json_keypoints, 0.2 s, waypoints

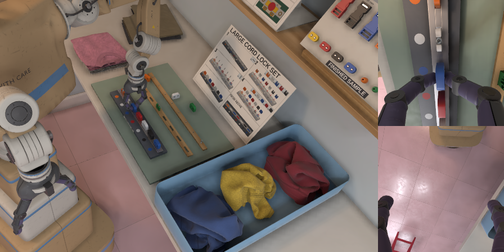R 388 -130 350, 0 0 -100, 0 100 0, 126, tips 0 -74 146, 0 74 147. L 114 441 52, 0 -3 -100, 33 94 -3, 5, tips 0 10 145, 0 -11 145. Base. Camera 812 -316 1153, -33 57 -75, 77 63 14
{"right": {"points": [388.2, -129.6, 469.8, 387.9, -202.9, 350.0, 388.0, -56.8, 349.6], "thumb": [0.0, -74.4, 146.1], "index": [0.0, 73.6, 146.7]}, "left": {"points": [113.6, 444.9, 171.6, 118.1, 453.1, 51.3, 109.9, 429.9, 51.9], "thumb": [0.0, 10.3, 144.6], "index": [0.0, -10.9, 145.3]}, "base": [0.0, 0.0, 0.000]}

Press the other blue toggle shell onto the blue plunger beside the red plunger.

{"right": {"points": [388.1, -129.8, 469.7, 388.0, -203.0, 349.8, 388.0, -56.9, 349.6]}, "left": {"points": [113.7, 445.0, 171.1, 117.4, 451.0, 50.9, 110.8, 432.1, 51.4], "thumb": [0.0, 10.4, 144.2], "index": [0.0, -10.4, 144.9]}, "base": [0.2, 0.0, 0.000]}
